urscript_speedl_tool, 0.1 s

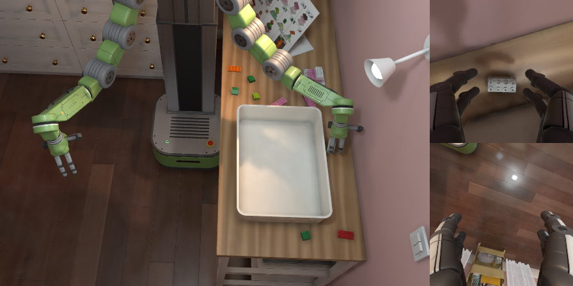R -545 1490 738, 0 100 0, 32 0 -95, 126, tips 18 -74 147, 18 74 147, -18 74 147, -18 -74 147. L 577 1589 875, 20 98 -7, -32 0 -95, 78, tips 19 47 147, 18 -47 146, -18 -47 147, -18 47 146. Base. Camera 1648, 2 88 48, 100 -3 0

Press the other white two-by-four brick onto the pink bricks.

speedl(in_tool([0.000, 0.000, 0.000, 0.00, 0.00, 0.00]), a=5) # right
rq_move(0) # right
set_thumb([0.000, 0.000, 0.000]) # right
set_index([0.000, 0.000, 0.000]) # right
set_middle([0.000, 0.000, 0.000]) # right
set_ring([0.000, 0.000, 0.000]) # right
speedl(in_tool([0.000, 0.000, 0.000, 0.00, 0.00, 0.00]), a=5) # left
rq_move(97) # left
set_thumb([0.000, 0.000, 0.000]) # left
set_index([0.000, 0.000, 0.000]) # left
set_middle([0.000, 0.000, 0.000]) # left
set_ring([0.000, 0.000, 0.000]) # left
set_base([0.000, 0.000, 0.00])
